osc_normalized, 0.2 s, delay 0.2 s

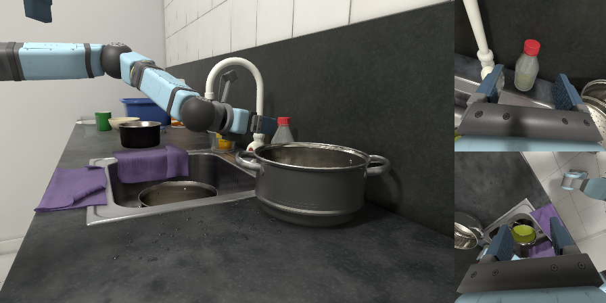R 557 144 486, 0 0 -100, -94 -33 0, 60. L 764 578 300, 54 82 -19, 84 -55 0, 80. Camera 953 -129 395, -35 91 -22, 93 36 0

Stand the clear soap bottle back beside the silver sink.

[0.000, 0.000, 0.000, 0.000, 0.000, 0.000, -0.29, -0.022, -0.032, 0.042, 0.000, 0.000, 0.000, -0.69]
